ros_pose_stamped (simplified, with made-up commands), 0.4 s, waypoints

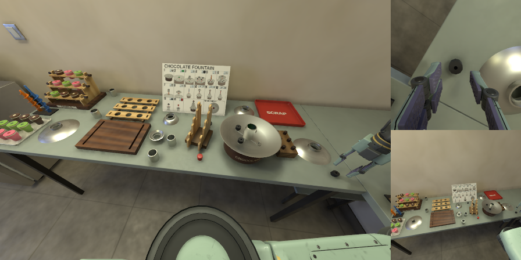R 572 -560 72, 0 1 -100, 83 56 0, 40. Base. Camera 236 10 549, 70 9 -71, 12 -99 0
pose: {position: {x: 0.5717, y: -0.5601, z: 0.0717}, orientation: {x: -0.471, y: -0.882, z: -0.003, w: 0.001}}
gripper: {position: 0.0404}
base: {forward: 0.0000, left: 0.0000, turn_left: 0.000}

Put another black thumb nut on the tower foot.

pose: {position: {x: 0.5718, y: -0.5604, z: 0.0296}, orientation: {x: -0.471, y: -0.882, z: 0.001, w: -0.002}}
base: {forward: 0.0000, left: -0.0001, turn_left: 0.000}
